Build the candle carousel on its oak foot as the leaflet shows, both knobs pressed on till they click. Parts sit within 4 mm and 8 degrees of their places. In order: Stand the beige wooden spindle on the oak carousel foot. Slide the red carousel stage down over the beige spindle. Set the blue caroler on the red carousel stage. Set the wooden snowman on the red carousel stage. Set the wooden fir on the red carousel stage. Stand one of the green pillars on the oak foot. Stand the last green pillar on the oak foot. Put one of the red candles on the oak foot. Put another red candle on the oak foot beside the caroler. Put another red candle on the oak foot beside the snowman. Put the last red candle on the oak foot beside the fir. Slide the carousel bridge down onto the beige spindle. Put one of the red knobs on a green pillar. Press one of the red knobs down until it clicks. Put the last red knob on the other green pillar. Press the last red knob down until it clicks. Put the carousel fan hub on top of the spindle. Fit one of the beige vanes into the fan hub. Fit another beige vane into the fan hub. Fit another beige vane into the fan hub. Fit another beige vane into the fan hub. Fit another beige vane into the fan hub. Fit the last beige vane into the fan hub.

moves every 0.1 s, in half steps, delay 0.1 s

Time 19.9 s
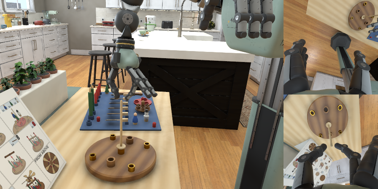C520 R485562426496597477591494459022t500479644i523603629m500519646r477603629e501463508 L539505357501600500473500596126t500576645i523426647m500426647r477426647e609426333

R514526607493466502500
R515536615492464501500
R515538612492464501500e523518608
R515538612492464501500e531532611
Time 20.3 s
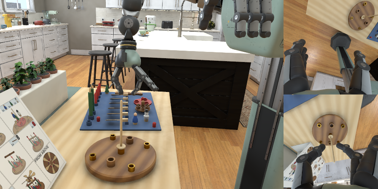C520 R488568449501596471598493483029t500476644i523603629m500523647r477603629e503464531 L538505358501600500473501596126t500576645i523426647m500426647r477426647e609426333

R516536611492464501500e536548611
R517538613490464500500e546554608
R515538612490464500500e550544593
R515538612493464500500e549542578
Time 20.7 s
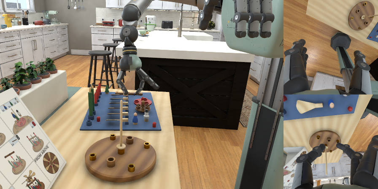C520 R492577473510593465599494511029t500476644i523603629m500523647r477603629e511473556 L539505358501600500473501596126t500576645i523426647m500426647r477426647e609426333

R515536609493464500500e549544565
R515540609491464498500e544534554
R515540609492464497500e534524538
R515538609492464497500e527522528
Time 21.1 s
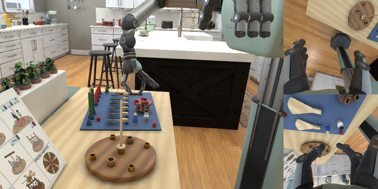C520 R495585497521591463593494537029t500476644i523603629m500523647r477603629e522482571 L538505358501600499473501596126t500576645i523426647m500426647r477426647e609426333

R515536609492464497500e520522520
R515538609494464495500e510522507
R516538608494462495500e500518497
R516538608494462495500e492522491
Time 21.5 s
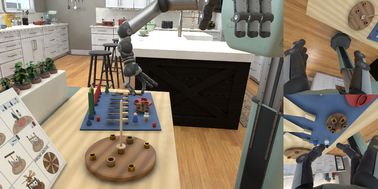C520 R498594521533587465579494561029t500476644i523603629m500523647r477603629e528486576 L538505358501600499473501596126t500576645i523426647m500426647r477426647e609426333

R514536607495464494500e485522481
R515536602495466494500e472520474
R514532594496468495500e469516469
R513524573498474496500
